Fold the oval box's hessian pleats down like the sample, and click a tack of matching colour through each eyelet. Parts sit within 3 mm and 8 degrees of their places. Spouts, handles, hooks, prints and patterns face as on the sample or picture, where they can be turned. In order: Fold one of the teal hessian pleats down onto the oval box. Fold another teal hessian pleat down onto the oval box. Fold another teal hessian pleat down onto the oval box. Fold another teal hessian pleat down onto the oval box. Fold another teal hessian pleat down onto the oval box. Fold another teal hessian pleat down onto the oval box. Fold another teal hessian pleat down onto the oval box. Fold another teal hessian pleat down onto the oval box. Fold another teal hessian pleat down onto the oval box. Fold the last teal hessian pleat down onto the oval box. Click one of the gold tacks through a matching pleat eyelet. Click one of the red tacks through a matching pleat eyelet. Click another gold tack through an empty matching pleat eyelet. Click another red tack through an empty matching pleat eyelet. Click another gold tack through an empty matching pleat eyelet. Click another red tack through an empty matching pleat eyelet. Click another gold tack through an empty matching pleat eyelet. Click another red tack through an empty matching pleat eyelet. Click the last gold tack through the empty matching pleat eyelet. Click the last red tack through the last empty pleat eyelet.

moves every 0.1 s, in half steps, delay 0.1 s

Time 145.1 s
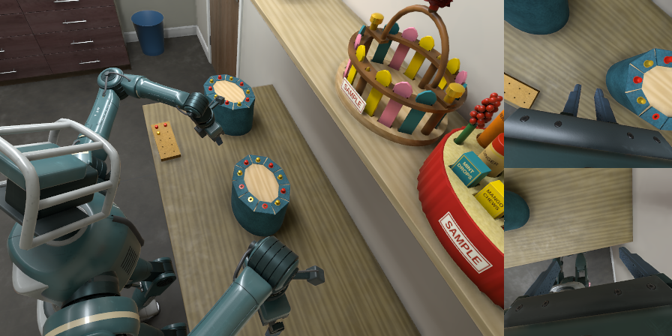C552 R518673294500600500534500406110e468635241 L483721450526594522565499424026e398678463

L421512579500488500500
L421516579500488500500
L424518579501488502500
L423520578501486502500
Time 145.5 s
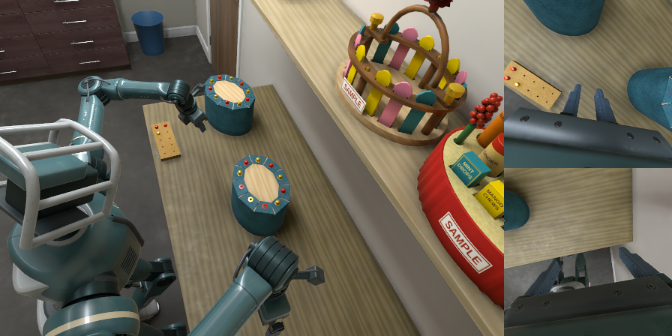C552 R518673294500600501534500406110e468635241 L466723467524594524572499431026e380688463

L423524578501486502500
L423528578501488502500
L425536577500488500500
L427540573502488499500e451540474
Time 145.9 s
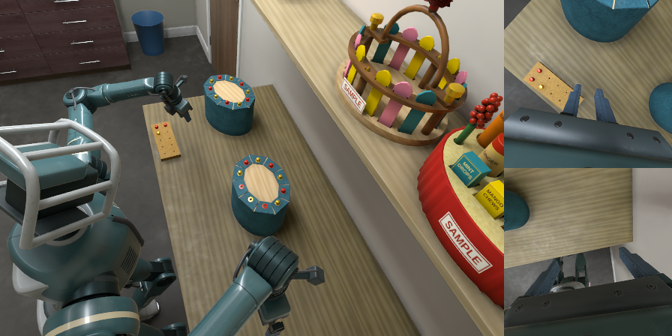C552 R518673294500600501534500406110e468635241 L449728484521594526578500438026e366697459

L430548569503486501500e459536476
L433556567501486502500e465530477
L435566563500488500500e471520480
L443572556500488500500e474518481
